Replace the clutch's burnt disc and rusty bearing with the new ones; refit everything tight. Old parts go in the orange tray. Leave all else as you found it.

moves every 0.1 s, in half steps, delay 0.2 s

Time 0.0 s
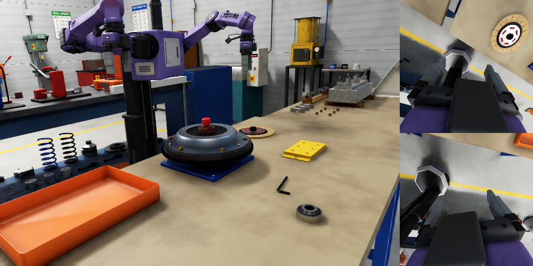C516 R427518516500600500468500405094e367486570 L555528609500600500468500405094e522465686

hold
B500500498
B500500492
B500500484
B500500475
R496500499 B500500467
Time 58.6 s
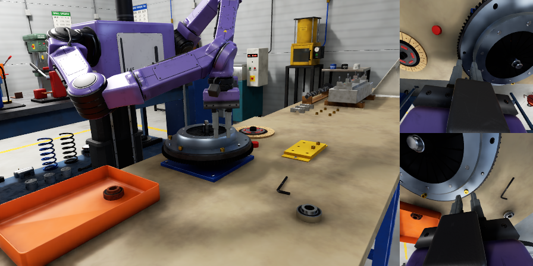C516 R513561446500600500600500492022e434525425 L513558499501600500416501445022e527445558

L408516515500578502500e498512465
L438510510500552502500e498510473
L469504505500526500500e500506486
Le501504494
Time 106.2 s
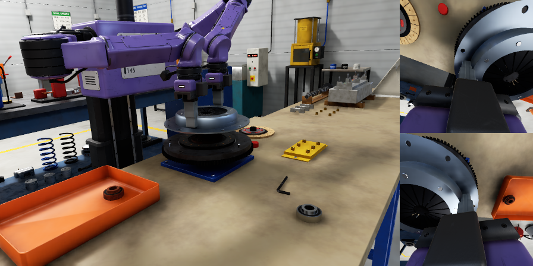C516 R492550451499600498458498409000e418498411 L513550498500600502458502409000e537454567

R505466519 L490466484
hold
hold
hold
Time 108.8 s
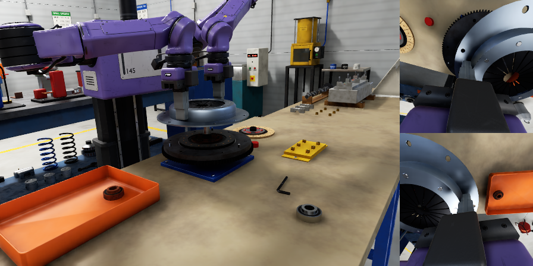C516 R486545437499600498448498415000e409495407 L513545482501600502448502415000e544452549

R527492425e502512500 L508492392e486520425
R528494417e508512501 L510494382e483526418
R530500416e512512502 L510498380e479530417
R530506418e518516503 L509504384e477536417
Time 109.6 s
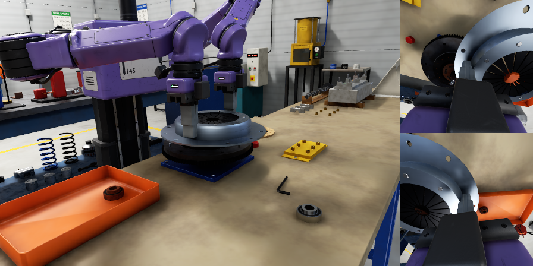C516 R493550405499600499447498415000e410502408 L521551449501600503447503415000e538464521

R531532426503498496500e544520514 L506530393e456572424
R530534430e548520516 L505532397e450578425
R526540443 L502538413e450578437
R522550463 L499546431
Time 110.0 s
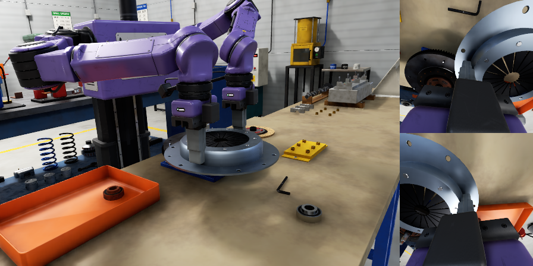C516 R497559387498600499447498415000e417506410 L524560431501600503447503415000e531477507

R518560487 L493558454
R515566505 L490564474
R513564518e516532513 L488562488
R512554522e512530512 L487552492
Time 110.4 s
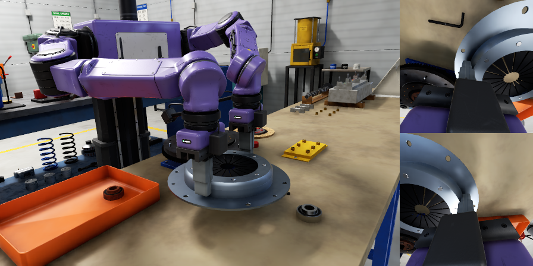C516 R499572377498600499447498415000e423511413 L526572421501600503447503415000e524491500

R512536522e509522510 L487536492
R514520523e511514508 L487520492
R515510521 L487510492
R512508522 L487506492
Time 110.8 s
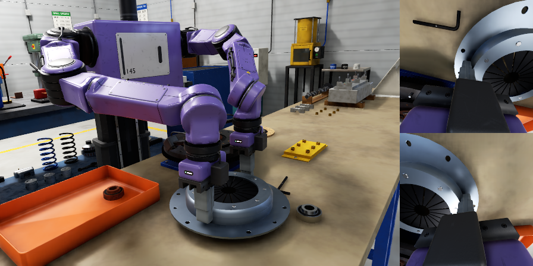C516 R499583377498600499447498415000e425515415 L526583421501600502447502415000e522497499

R513506520 L488506490
R513506520 L488504490
R515504521 L487504492
R513506520 L488506490
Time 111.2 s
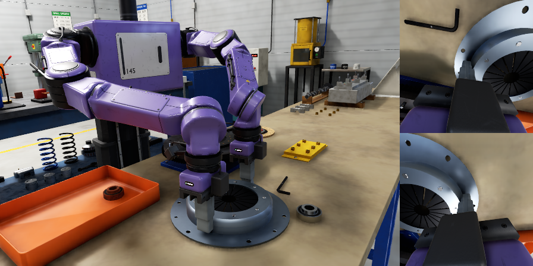C516 R498588377498600499446498416000e426517416 L526588421501600502447502415000e521501498

hold
R515506521
hold
R513506520
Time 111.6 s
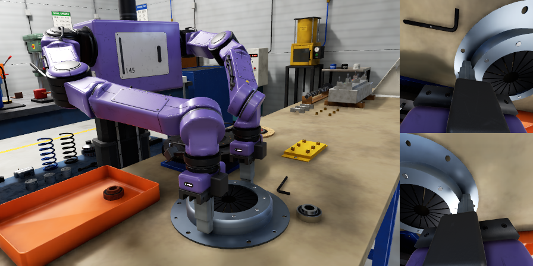C516 R498588377499600499446498416000e427517417 L526588421501600501447501415000e521501498

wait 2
R510506516 L491506494
R506506511 L494506501
R503506505 L499506508
R498498498 L502500514
R497472493 L508470515
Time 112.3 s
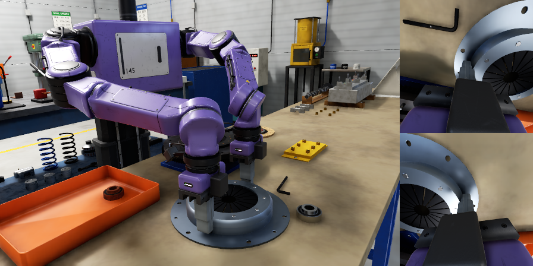C516 R498588377500600499447499415000e426517416 L526588421500600500447500415000e522501499

R495440493500500500540 L510436514e531448519
R497424506500500500540 L509418518e536438524
R502426527500498498531e474480484 L510416528
R506434562e470486483 L519416554
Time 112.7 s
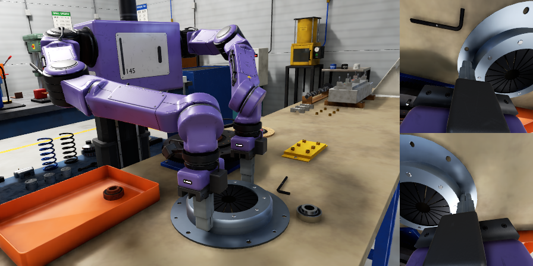C516 R498584376499600499447499415015e425515415 L527584423500600500448500415000e526495501

R504452588500500500500e462492484 L530418578
R505458612e464492486 L535428593
R505458629 L538436602
R503454638 L540448612
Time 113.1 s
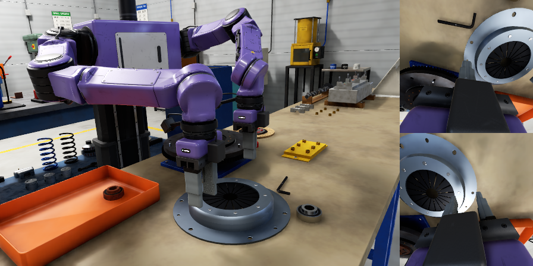C516 R499572387501600499448500415046e417512411 L531567433501600499448500415000e537478513

R503452642e495478493 L544454623e552444612
R504452645e509478497 L547458630e549456622
R506454645e520476501 L551460634e541464631
R506454645e532472505 L551460634e532472637
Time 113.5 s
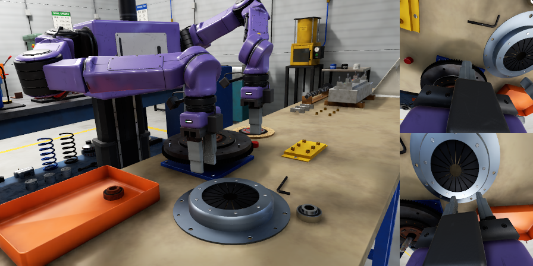C516 R499563411501600499448500415046e415508410 L538558453500600499448499415000e547467533

R506454645e541468509 L550460636e523482642
R506454645e550464515 L550458636e514494646
R505454649e559462520 L550458636e505506649
R508456659e572460530 L550460636504500501500e497522652
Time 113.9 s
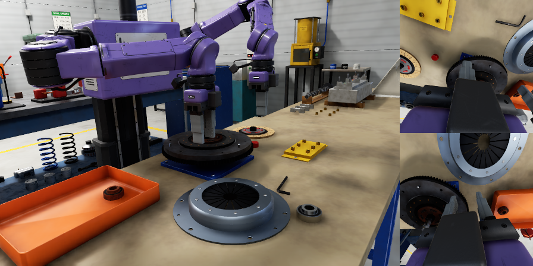C516 R500556434501600499448500415046e419504411 L546551474500600499448499415000e551463552

R507460663e581460540 L550460636e489542652
R505472639e573468539 L548462628
R504482600 L542466614
R501492553502500500500 L531476584e484572583
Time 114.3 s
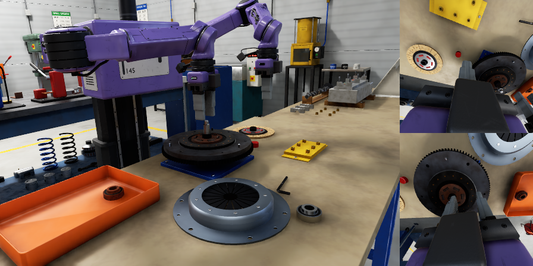C516 R502548462501600499448500415046e432497415 L555543499500600499448499415000e551467580

L519486554e489562553
L512494526e496538524
hold
L501500504
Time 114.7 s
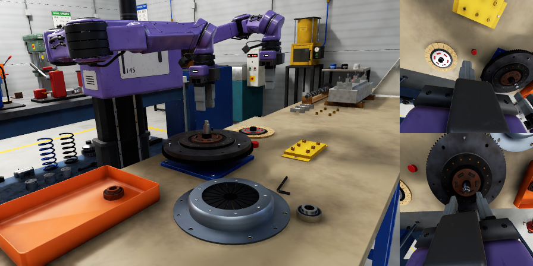C516 R502546475500600500448500415046e438494420 L562538516500600499448499415000e548481599

hold
hold
R500526500
R502556500e502538502
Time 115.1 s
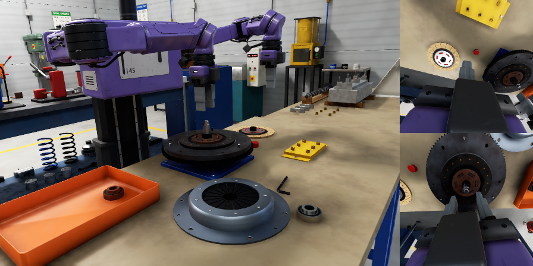C516 R502546475500600500448500415046e438494420 L562538517500600500448500415000e548481599

R500584500e501558504
R500592500e497562504
R500584502e495556503
R500568500
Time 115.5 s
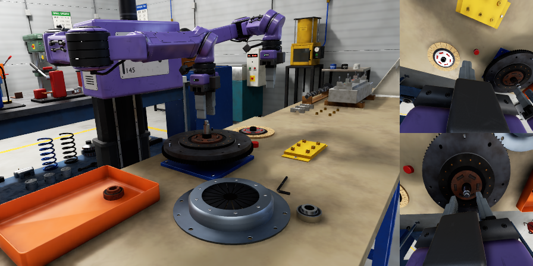C516 R502556475500600500448500415046e438502420 L562538517500600501448501415000e548481599

R500542500
R498522500
R498508500
R498502500500500500460
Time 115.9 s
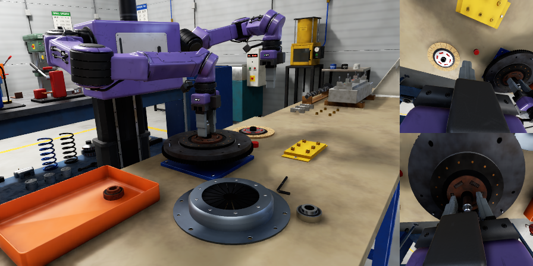C516 R502567475500600500448500415046e438507421 L562538517500600501448500415000e548481599

R500500500500500500460
R500500500500500500469
hold
hold
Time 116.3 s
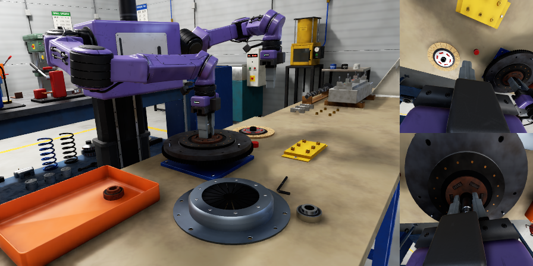C516 R502568475500600500448500415029e438508421 L562538517500600501448501415000e548481599

hold
R502490500
R500480500
R500460500e502480498
R500440502e499468494
R500424502e501456494
R500416500e503450496
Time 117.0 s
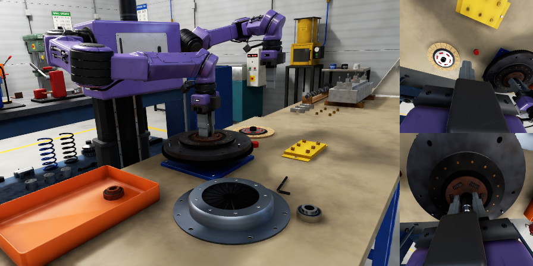C516 R502565475500600500448500415029e438505420 L562538517500600501448501415000e548481599

R495414495
R486424487
R463446467e462468475
R441464443e430488458
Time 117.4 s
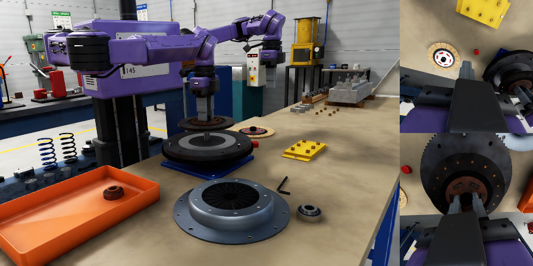C516 R502552475500600500448500415029e438498420 L562538517500600501448501415000e548481599

R418482419
R402492405
R394506397e356516454
R392516397
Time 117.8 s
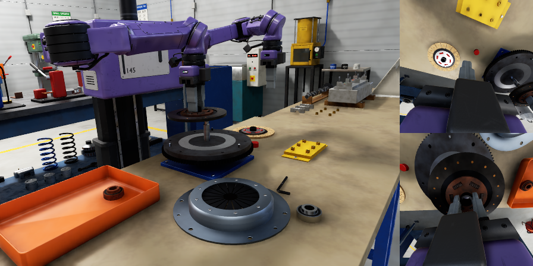C516 R491545464500600500448501415029e421494411 L562538517500600501448500415000e548481599

R393528399
R395534401e346524497
R395538401e348522511
R393540399e352516526
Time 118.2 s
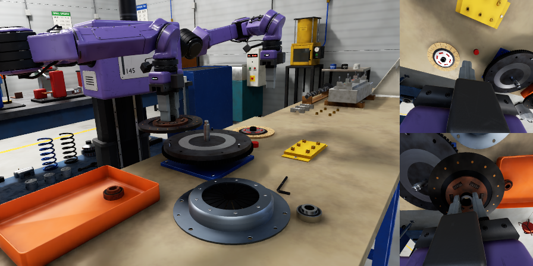C516 R472549445501600500448501415029e394499406 L562538517500600501448500415000e548481599

R393538399e354508538
R393538399
R393538399
R393538399
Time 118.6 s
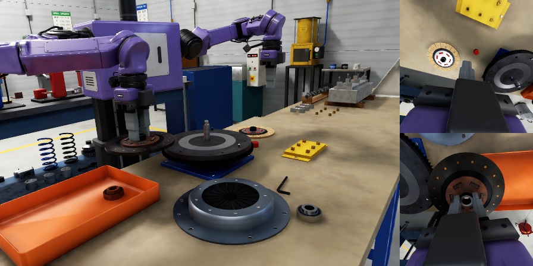C516 R456556430501600501448501415029e374501410 L562538516500600501448500415000e548481599

R395538401
R397538402
R402534409
R413528416
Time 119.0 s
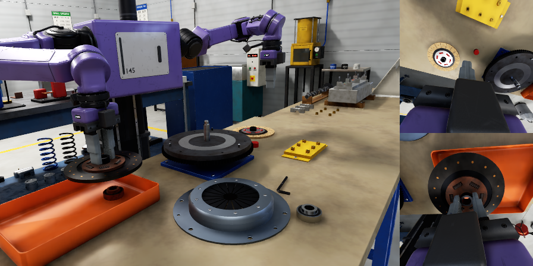C516 R434564409501600501448501415029e351497423 L562538517500600501448500415000e548481599

R433520438
R456512458
R479504480
R493498493
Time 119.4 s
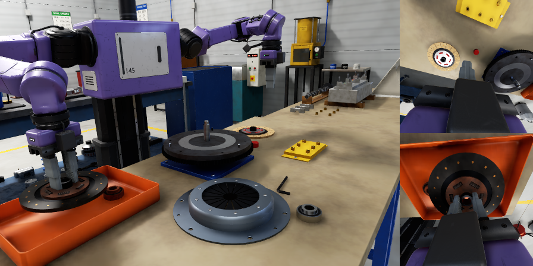C516 R420570395500600501448501415029e345496428 L562538516500600501448501415000e548481599

hold
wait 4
R501494504
hold
R500494502
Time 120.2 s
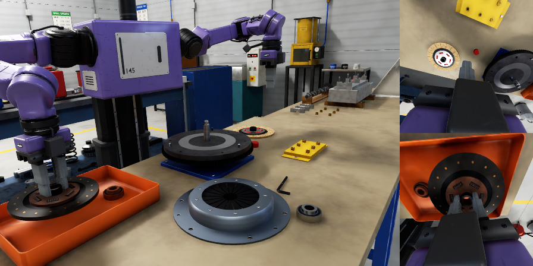C516 R418571393500600500448500415029e344495428 L562538516500600501448501415000e548481599

hold
hold
R497502504
R497514506
R497540506
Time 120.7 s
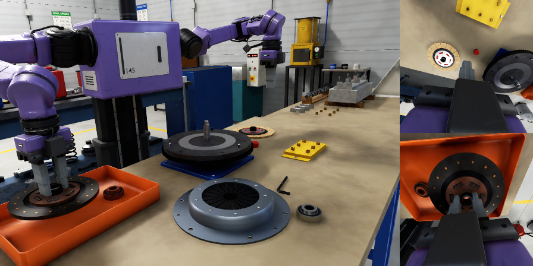C516 R418571393500600500448500415029e344495428 L562538517500600501448501415000e548481599

R499562504
R500564502
R500550500
R500530502
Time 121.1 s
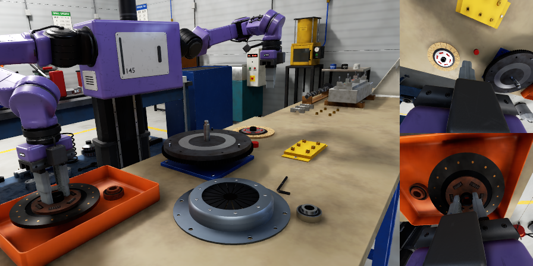C516 R418580394500600500448500415029e346497427 L562538517500600501448501415000e548481599

R498514502
R500504502
R500498502
hold
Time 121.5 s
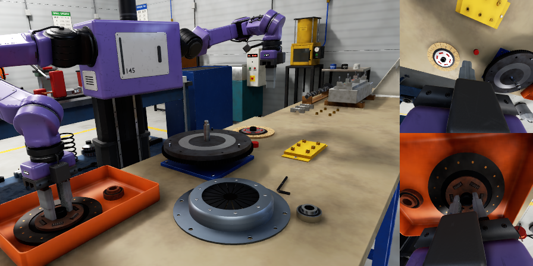C516 R417586394500600500448500415029e347498426 L562538516500600501448501415000e548481599

hold
R500500502500500500511 L497510516500502500540
R500498500 L492522533500504500540
R500492502 L484546562500506500536
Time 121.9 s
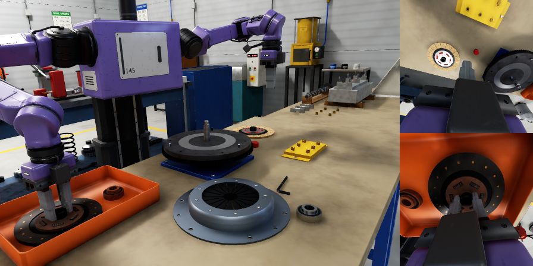C516 R418586394500600500448500415032e347498426 L562538517500600501448501415000e548481599

R500480502 L477566587500510500500e446668568
R502448502 L470584607500512500500e406696576
R506416503 L468590620500512500500
R519398507 L468588620500512498500
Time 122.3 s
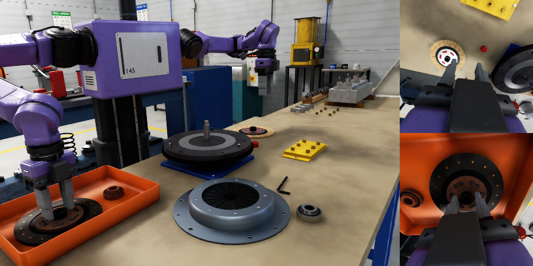C516 R418584394500600500448500415040e347498426 L559547528500600500443500418046e544499608

R533396512 L469584612502512498500
R550388516 L475566587e375560532
R562378518 L484546560504506501500e417520525
R566374519 L494524534
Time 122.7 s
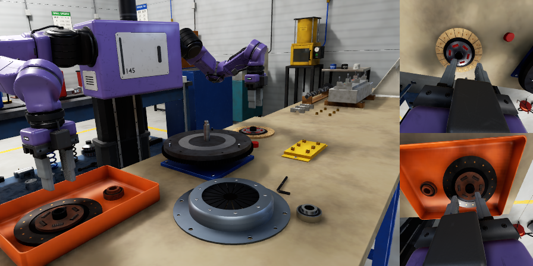C516 R421566396500600500448500415040e345496428 L553562549500600499437499422046e518529619

R560380518 L500510514
R544406514
R531438509
R515468505
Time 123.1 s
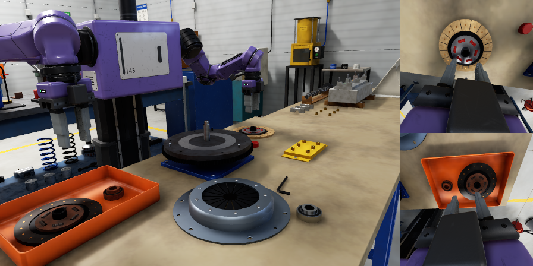C516 R433542399500600500448500415040e352495421 L552567554500600500436500423046e507532622

R508488503 L498498500
hold
hold
R500500500
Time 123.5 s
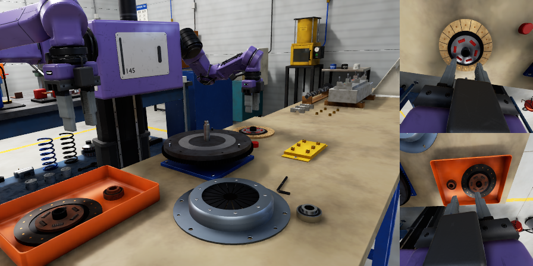C516 R435538400500600500448500415040e354494420 L552567554500600501436500423046e507532622

hold
hold
R500500498
L500500498
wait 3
R498500500 L504526503e493498503
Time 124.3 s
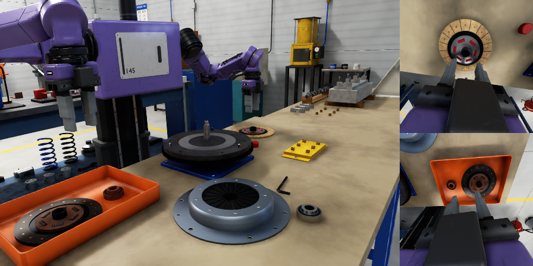C516 R435538400500600500448500415040e354494419 L552567554500600501436500423046e507531622

L507552505e489496506
L507580505e487494508
L504586503e492490509
L502578502e498484510
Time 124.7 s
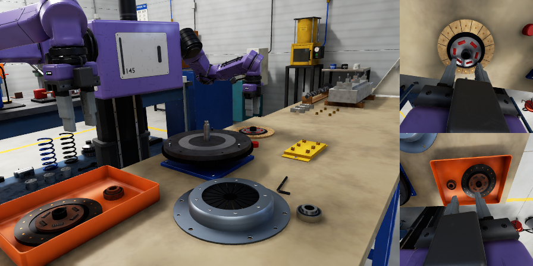C516 R435538399500600500448500415040e354494420 L553574555500600501436500423046e506531623

L500560500e507480509
R500500500 L500536500e505486505
L500518500
hold
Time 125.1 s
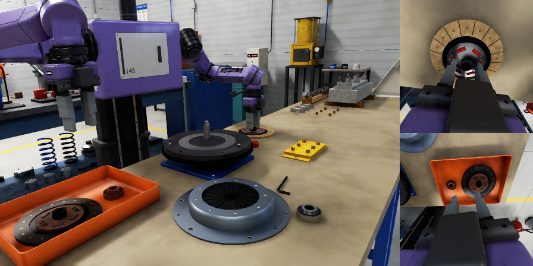C516 R435538399500600500448500415040e354494420 L553586555500600501436500423046e507528624

L500500500500500500460
L500500500500500500460
L500500500500500500460
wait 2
L500498500500500500460
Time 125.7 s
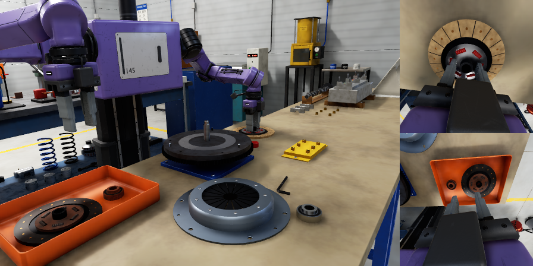C516 R435538400500600500448500415040e354494420 L553587555500600501436500423046e507528624

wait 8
L500486500
L500472500
L499446496
L492430487e522478504
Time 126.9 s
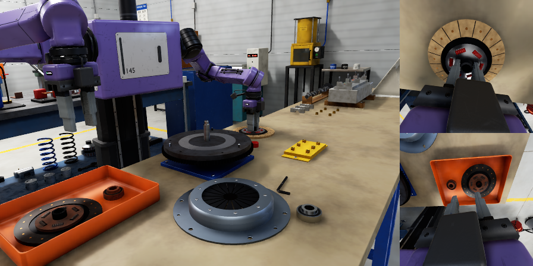C516 R435538400500600500448500415040e354494420 L553587555500600501436500423030e507528624

L484420463
L474424435
L463426405
L456428385e635424448
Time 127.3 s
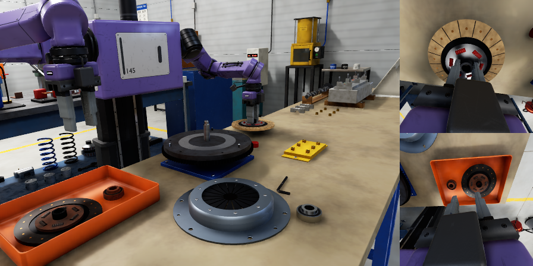C516 R435538400500600500448500415040e354494420 L551575551500600501436500423030e514521624

L450428376498502500500
L448426376
L446426375
L450426376
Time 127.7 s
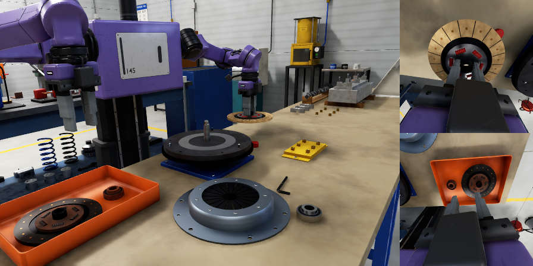C516 R435538400500600500448500415040e354494420 L545564534500600501436500423030e533510616

L451430380
L455436391e532384369
L463450417e513424399
L475464443
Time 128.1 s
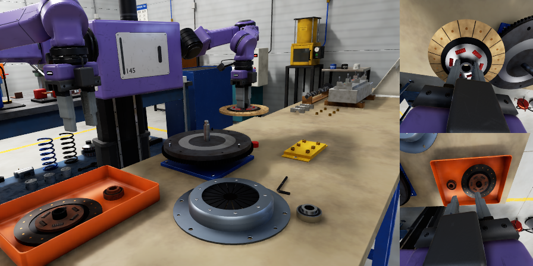C516 R435538399500600500448500415040e354494420 L536552512500600501436500424030e552481592

L489480470
L496488489
hold
L500494500
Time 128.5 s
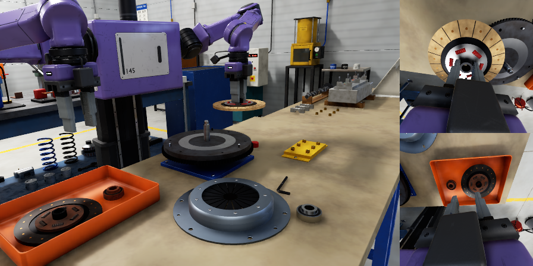C516 R435538399500600500448500415040e354494420 L531546500500600500435500424030e553470578

hold
L498496498
R498500500 L489496490
L475496480
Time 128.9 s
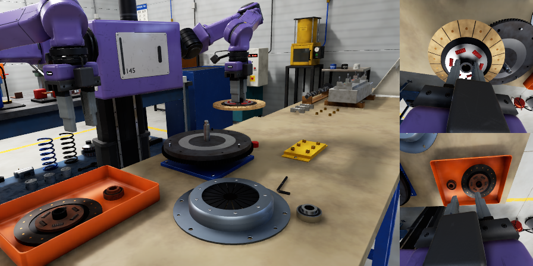C516 R435538399500600500448500415040e354494420 L531545499500600500435500424030e553470578

L450496457
L425498437e493460399
L406498419e483460371
L397498412e474466364
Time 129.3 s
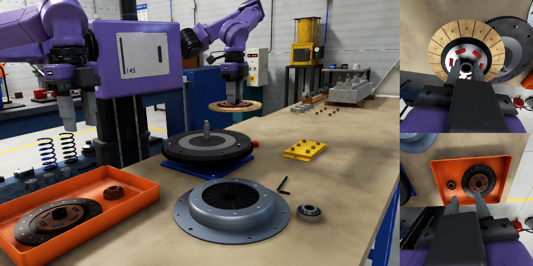C516 R435538400500600500448500415040e354494420 L524546493500600500436500423030e553465567

Re502508498 L402498419e464472374
L416498433e465482397
L443500456
L468504474
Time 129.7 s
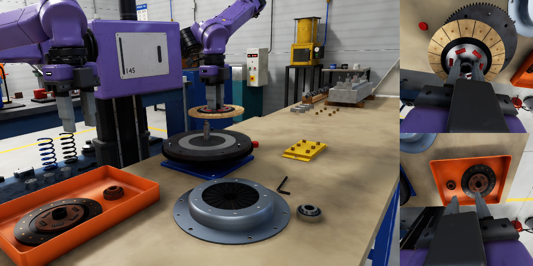C516 R435538399500600500448500415040e354495420 L507547478500600500436501424030e548459544

R502498502 L488514490
L496522497
L500528500
L500532500
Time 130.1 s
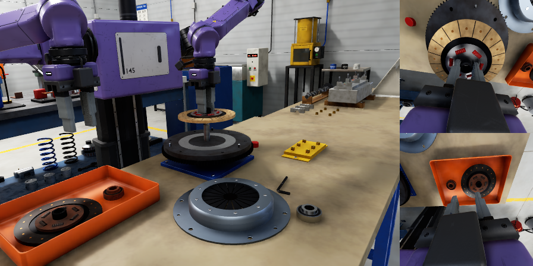C516 R435538399500600500448500415040e354495420 L502549475500600500435500424030e546459538

L498534500e503520484
L498536500e505522485
L500542502e503524482
L502548500e503526480
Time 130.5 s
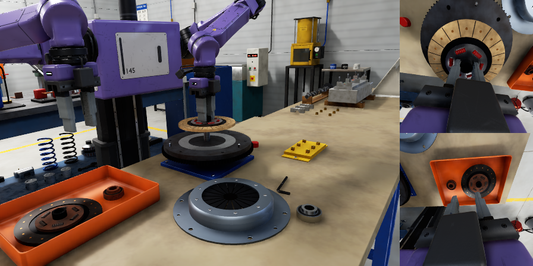C516 R435538399500600500448500415040e354495419 L502556474500600500435500424030e546463535

L502544500
L502538500
L502528500
L500522502
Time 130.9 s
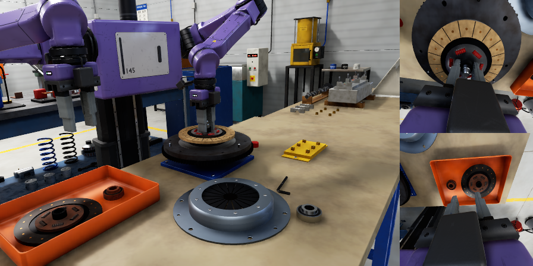C516 R435538399500600500448500415040e354495419 L502565474500600500436500424030e547467532

L500512502
L500506502
L500502502
hold
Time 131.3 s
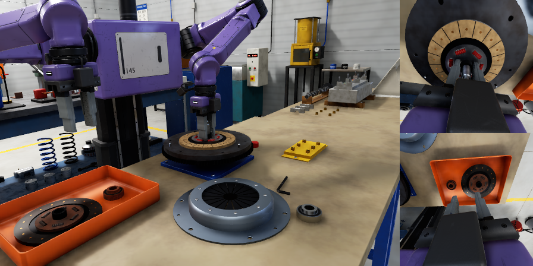C516 R435538399500600500448500415040e354495419 L502569474500600500435500424030e547469530

hold
L500496500
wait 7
R502500500500500500460 L500496500500500500514
R513506496 L500500500
R528516490
